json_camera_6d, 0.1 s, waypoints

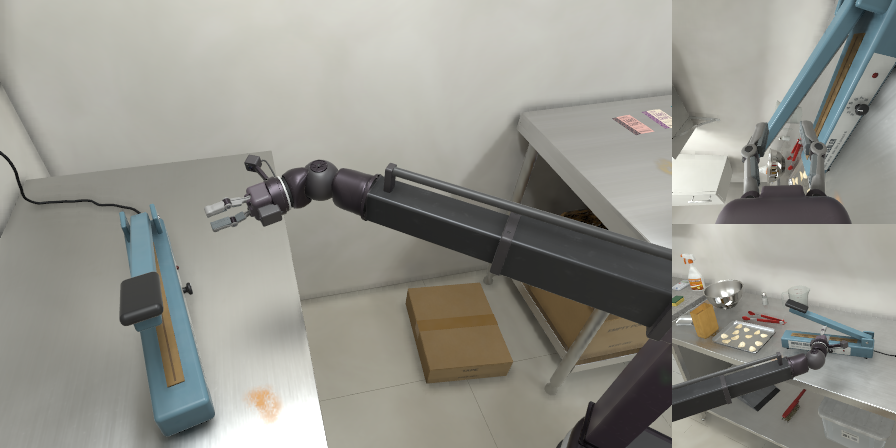R -205 -10 785, -91 35 -22, -1 53 85, 35. Camera 722, 0 -73 -69
{"arm": {"position": [-0.205, -0.010, 0.785], "rotation": [-0.414, -0.775, 0.477, -0.006, 0.527, 0.850], "gripper": 0.035}}

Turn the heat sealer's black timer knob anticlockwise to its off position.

{"arm": {"position": [-0.205, 0.008, 0.801], "rotation": [-0.399, -0.781, 0.480, -0.027, 0.533, 0.846], "gripper": 0.035}}
